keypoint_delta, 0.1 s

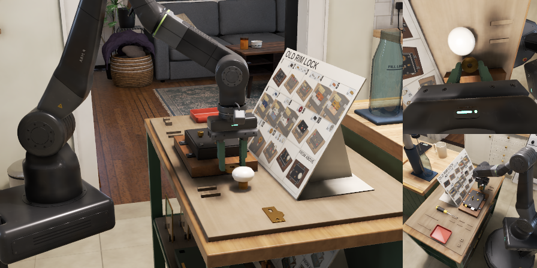R 63 491 1244, 0 100 0, -98 0 -22, 39. Base. Camera 542, -1 31 95, 100 2 0

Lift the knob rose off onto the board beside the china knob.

R498518500496500499507501502 B500500500
